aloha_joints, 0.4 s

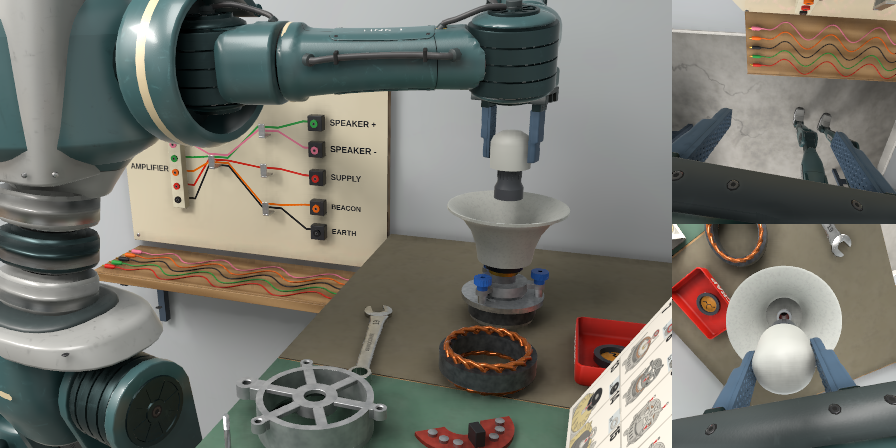R joints 93 73 -84 93 -89 99 -154, 443 -439 260, 0 0 -100, 11 99 0, 57. L joints 72 -23 59 101 103 116 110, 442 372 251, 0 0 -100, 0 -100 0, 110. Torso joints 497. Base. Camera -543 -737 481, 81 49 -31, 51 -86 -2
[1.262, -0.405, 1.030, 1.757, 1.797, 2.018, 1.920, 1.00, 1.628, 1.281, -1.465, 1.626, -1.551, 1.729, -2.687, 0.52, 0.497, 0.000, 0.000, 0.000]

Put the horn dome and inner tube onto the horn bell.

[1.262, -0.405, 1.031, 1.757, 1.797, 2.018, 1.920, 1.00, 1.494, 1.295, -1.510, 1.644, -1.598, 1.559, -2.686, 0.48, 0.497, 0.000, 0.000, 0.000]
